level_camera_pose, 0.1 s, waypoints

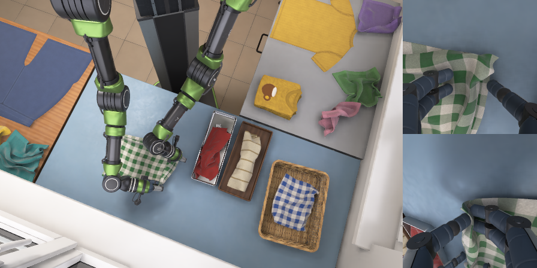R -185 1241 44, 50 87 3, -83 47 29, 0, tips 0 -6 142, 12 9 145, -12 8 145. L -123 1249 183, -4 100 2, 93 4 -35, 45, tips 0 32 145, 12 -31 147, -12 -31 147. Base. Camera 1268, 1 97 23, 100 -1 0
R454810261550587503417547529000t500500500i500500500m500500500 L469812296496600502593504465045t500500500i500500500m500500500 B500500500

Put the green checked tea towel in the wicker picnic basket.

Rt500513494i500488494m500489495 L469813296496600501593504465046t500499500i500499500m500499500
